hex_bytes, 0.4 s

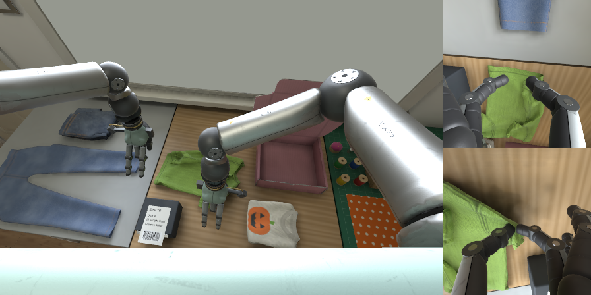R -20 694 215, -1 100 -9, -17 -9 -98, 0, tips 0 -12 144, 23 77 145, 0 5 143, -23 78 145. L -277 637 388, -2 100 -8, 15 8 99, 25, tips 0 22 145, 23 -103 129, 0 -21 146, -23 -101 130. Base. Head 0 57. Camera 749, 0 84 54, 100 0 0

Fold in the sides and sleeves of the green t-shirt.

81B86F87B800800800FFF8008008008008008008007E67F0800800800800800800800800800CB9800800800800800800800800800800800800800800800800800
